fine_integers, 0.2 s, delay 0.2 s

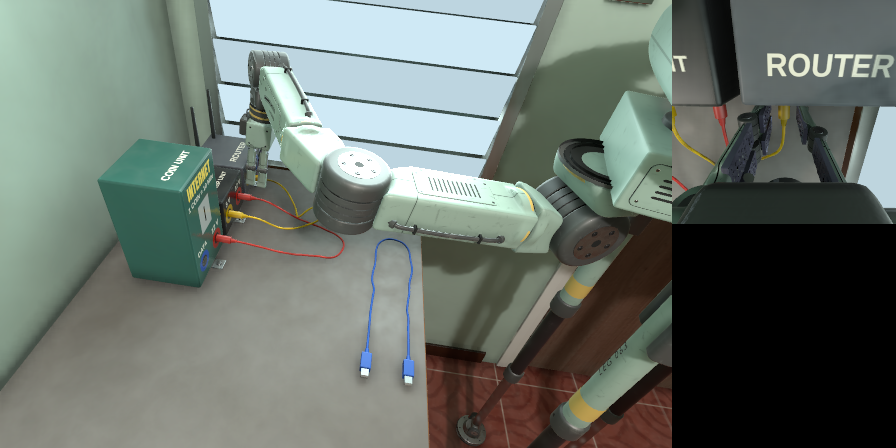R 838 -74 53, 12 3 -99, 26 -97 0, 30. Base. Camera 416 606 597, 24 -72 -65, -92 -38 8
83779,-7362,5288,-30920,-4063,-1876,2975,0,0,0

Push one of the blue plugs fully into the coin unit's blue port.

82931,-7481,6954,-30939,-4210,-1880,2979,14,2,1
